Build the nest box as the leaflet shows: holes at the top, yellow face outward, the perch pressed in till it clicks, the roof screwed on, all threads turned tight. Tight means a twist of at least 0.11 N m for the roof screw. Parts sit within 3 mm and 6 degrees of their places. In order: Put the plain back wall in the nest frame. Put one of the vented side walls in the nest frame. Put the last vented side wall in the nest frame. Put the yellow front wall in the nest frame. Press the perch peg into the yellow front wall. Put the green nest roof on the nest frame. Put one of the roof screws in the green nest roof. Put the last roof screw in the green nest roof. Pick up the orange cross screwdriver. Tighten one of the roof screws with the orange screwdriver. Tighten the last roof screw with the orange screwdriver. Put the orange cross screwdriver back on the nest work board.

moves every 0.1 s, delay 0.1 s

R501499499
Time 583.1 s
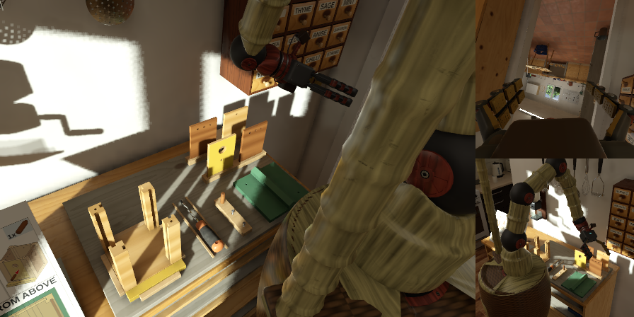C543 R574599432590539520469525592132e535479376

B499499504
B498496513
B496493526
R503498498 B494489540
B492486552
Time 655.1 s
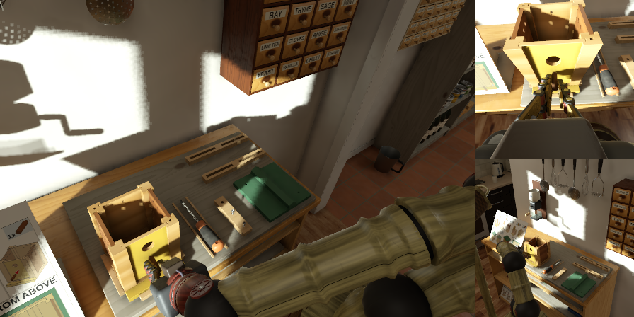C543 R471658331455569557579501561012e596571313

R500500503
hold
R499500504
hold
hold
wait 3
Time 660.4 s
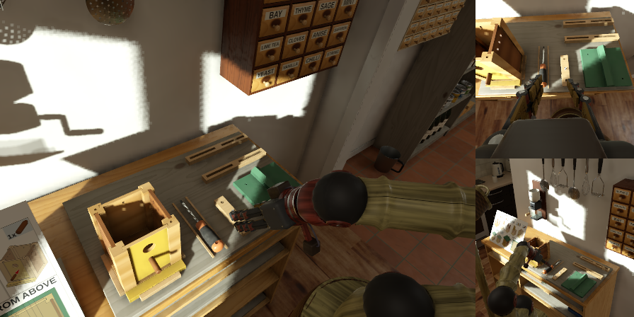C543 R521640360461580547578502562056e647575300

R534500533497501497500
R533501533497501497500
R533501533497501497500
R533504535498501497500
R535506538498500497500
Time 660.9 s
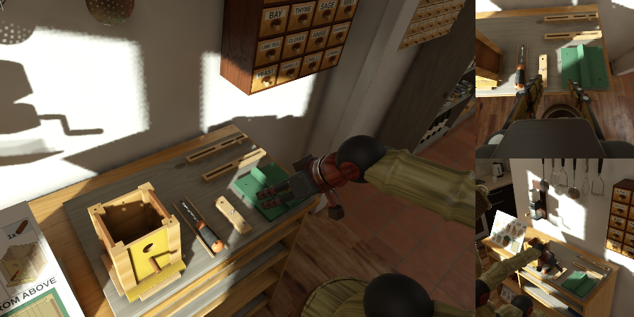C543 R539642379466584542579501562056e629571271

R534511540498500498500
R532518540498501498500
R524526536499501498500
R514529527500500498500
R506526517500500498500
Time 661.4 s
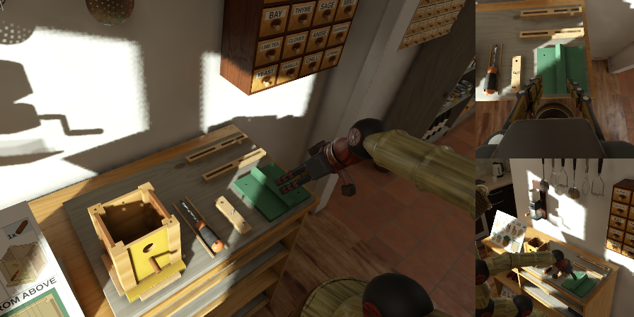C543 R552652398468586539578502562056e607565276

R501518508
R499510503
hold
hold
hold
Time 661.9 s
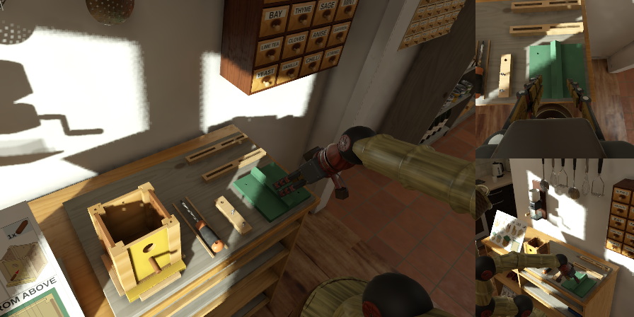C543 R552658400469587539579500562056e606565281

hold
hold
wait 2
R501508504
R500517508
R499523509500501500500
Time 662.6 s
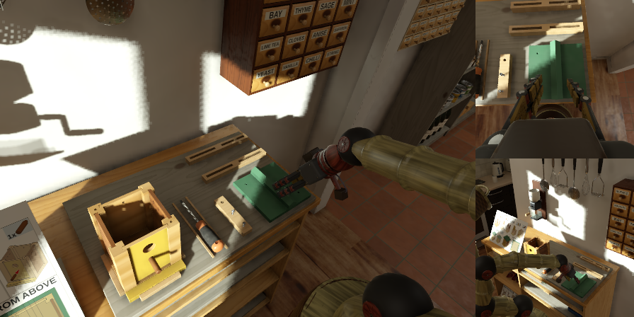C543 R551661402469587539579500562056e605565283

R498522508501501501464
R498518505
R499512502500500500500
R500505501
hold
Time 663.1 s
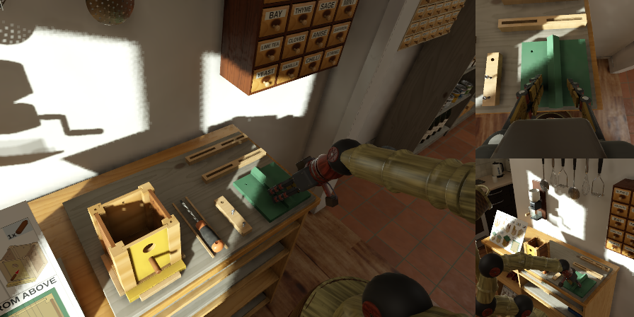C543 R550669404469587539579500561056e603565288

hold
hold
R501499500
hold
hold
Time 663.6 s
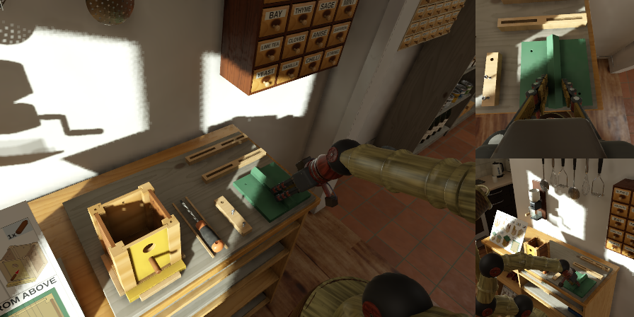C543 R550669404469587539579500561032e603565289

hold
hold
hold
R500499500
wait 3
R500488499
R498475497
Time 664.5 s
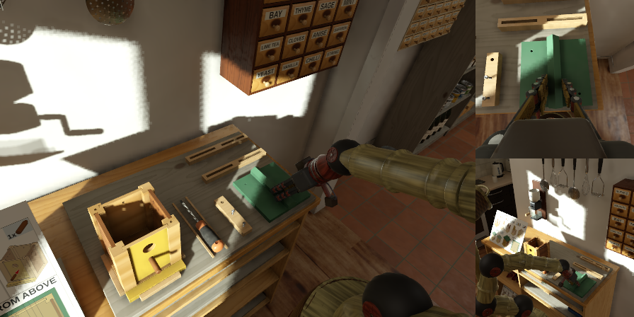C543 R550669404469587539579500561032e603565289

R489461492
R479456486e518498484
R470456481e524500488
R466459478501499501500
R463463476
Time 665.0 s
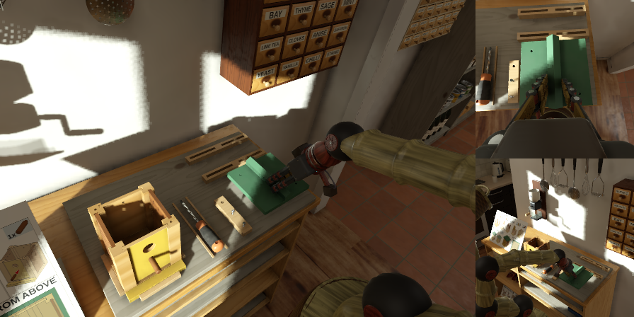C543 R542653399470587539579500561032e610563284

R461467475501499502500
R459469474
R458471473
R457472472
R457473472501499502500
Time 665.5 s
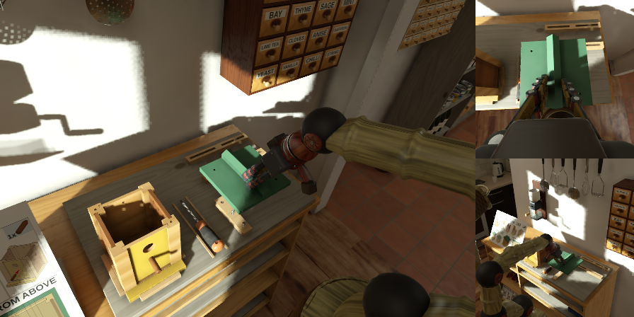C543 R522637385469586541579499561032e622561290

R457474472
R457475472
R456475471
R456475471501499502500
R457477471
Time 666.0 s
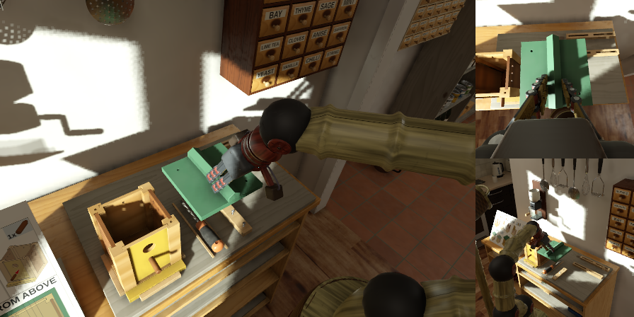C543 R498624368469586541579499561032e617556306

R457478471e473495518
R456481471e468495515
R455485470501500502500e465496512
R455493470e463497509
R458503471
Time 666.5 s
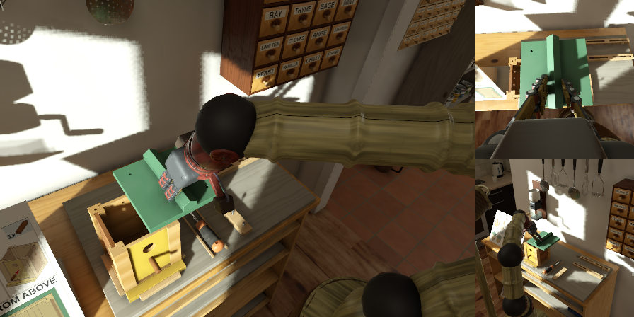C543 R475615351468585543579499561032e600553313

R467513478
R478519485
R491518493
R499513497
R503505500
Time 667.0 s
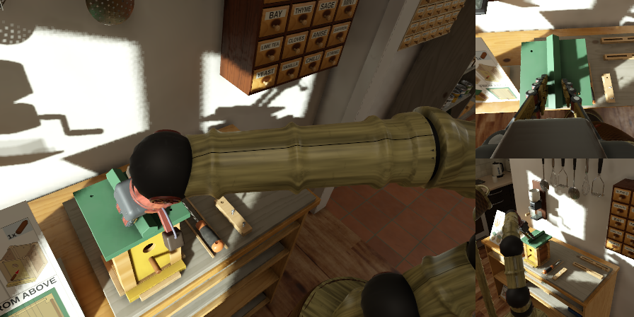C543 R462624342467584542579500561032e590554313

hold
hold
hold
R501498500
hold
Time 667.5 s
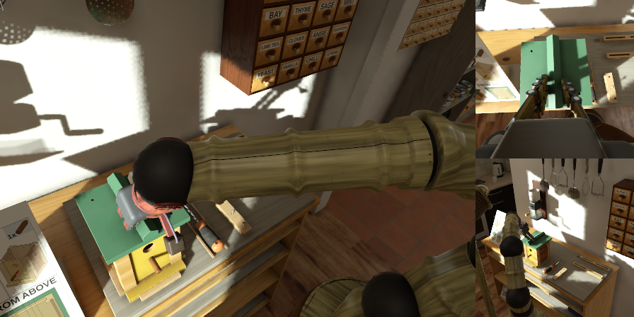C543 R462625342467584542579500561032e589554313

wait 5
R502497500
hold
hold
R502498500
R502500501
R502502501499499500500
R501503501498499500500
R501502500
R501502500499500500500
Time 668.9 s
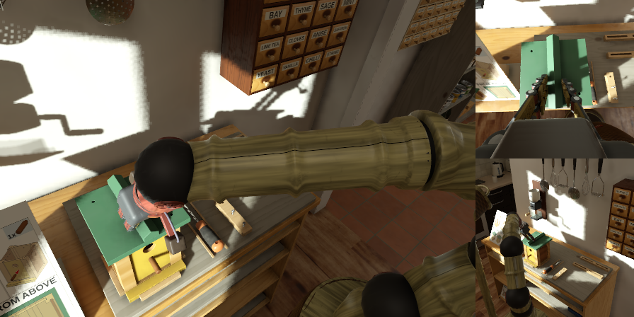C543 R462626343467585540578501562032e589554313

R502502500
R502503500
R502503500500500501500
R501503500
R501503500
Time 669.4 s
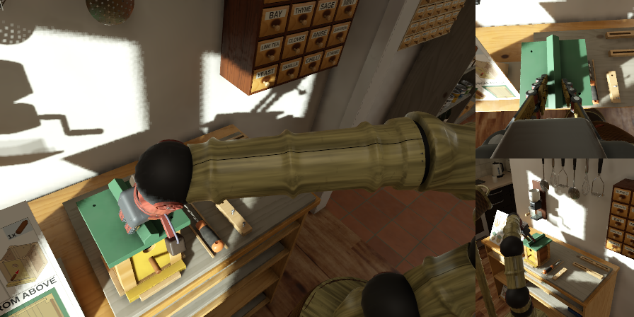C543 R462629343467586539578502562032e589554313

R501498500
hold
hold
R502498500
hold
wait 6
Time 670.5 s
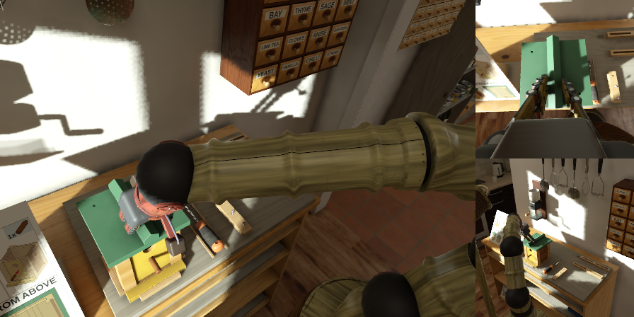C543 R462629343467586539578502562032e589554313

R501498500499500500519
hold
R502498500
hold
hold
hold
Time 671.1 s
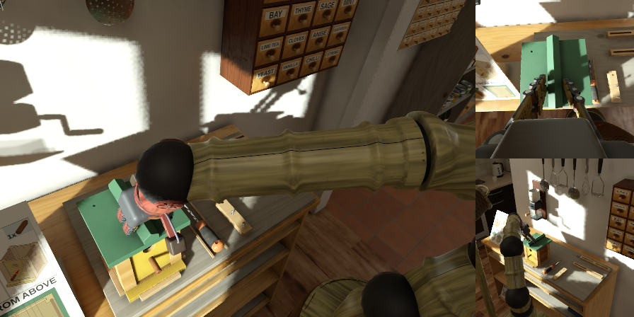C543 R462628343467586539578502562048e589554313

hold
hold
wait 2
R502487499
R504475499500500500472
R509466502
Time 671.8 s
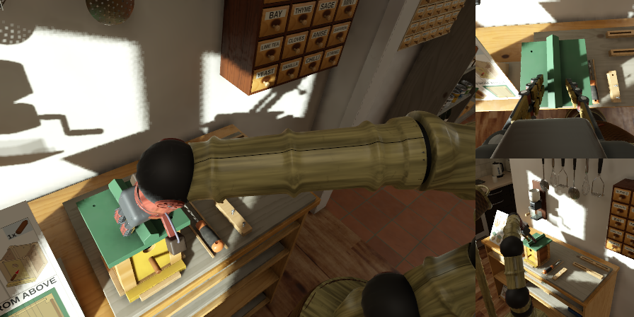C543 R463626342467586539578502562051e590554313

R516468507498499500500
R527477518496499501500
R537487528495499503500
R543502534493498504500
R544513535491498504500
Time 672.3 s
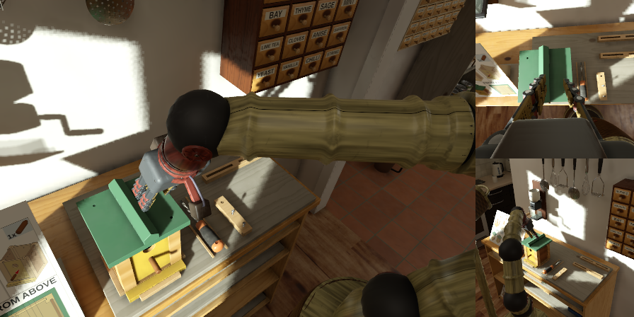C543 R474615351464587533577508563031e605553311

R541523534491498502500
R539528533491499499500
R538533532490499494500
R537535532490500489500
R535538531490500484500
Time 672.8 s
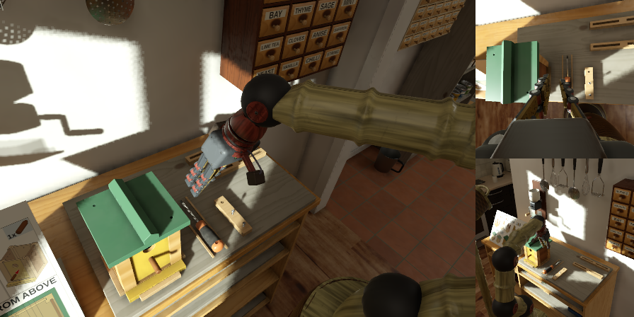C543 R492627368463591518575518564023e608554305

R534540529491500481500
R532543527492500480500
R529544524494500482500e465505531
R522543517495500486500
R515538510497500491500
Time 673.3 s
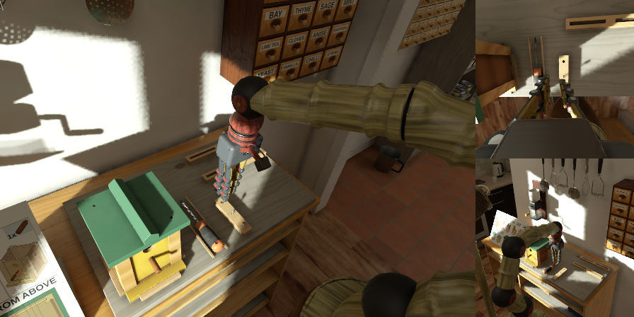C543 R509652384495600502578503562023e588554318

R508527504
R504517501
R501507500
hold
hold
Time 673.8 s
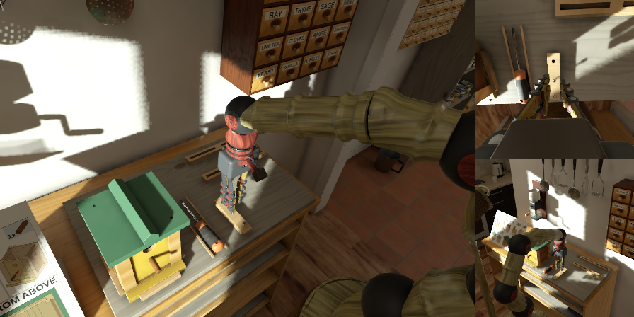C543 R512663386500600500578500562023e585556321

hold
hold
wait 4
R501505500
R501511500
R501514499500501501500
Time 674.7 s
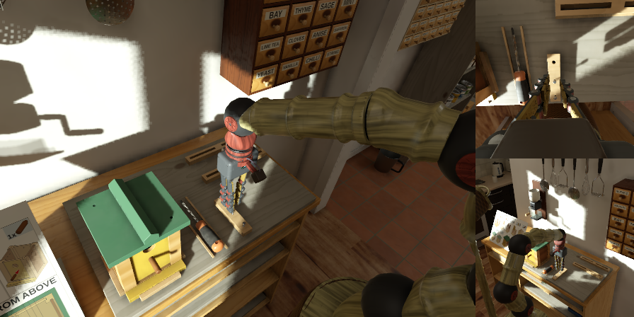C543 R511664386500600500579500562023e584556322

R500512499500501501486
R501510499
R501508500
R501504500
hold
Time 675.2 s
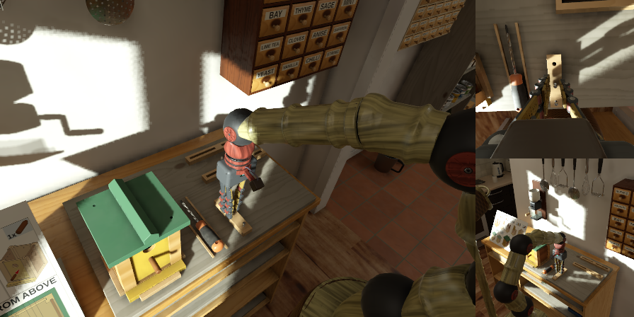C543 R511671386499600500579500561016e583557323

hold
hold
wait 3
R501497500
R502493500e499496501
R502486500e500491500
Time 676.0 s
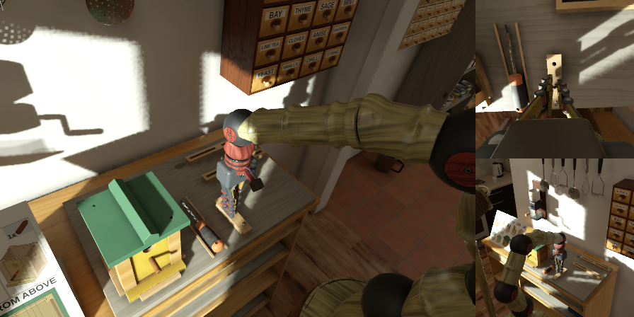C543 R511670386499600500579500561009e583557323

R501481500e500488500
R501483500e499489501
R501487500e498490502
R501489500e498490502
R501489500e498490502
